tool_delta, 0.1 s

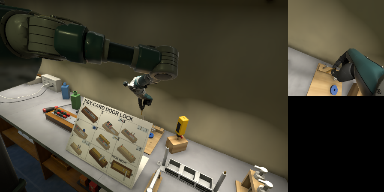R 46 472 815, 2 100 -1, 62 -1 78, 0, tips 15 37 123, 17 53 125, 6 45 63, -10 43 56, -22 42 51. Base. Camera 637, 5 42 90, 99 -11 0

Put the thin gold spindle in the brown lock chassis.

R529475463501500513501t501509497i501490496m500500500r500500500l501499500 B500500500
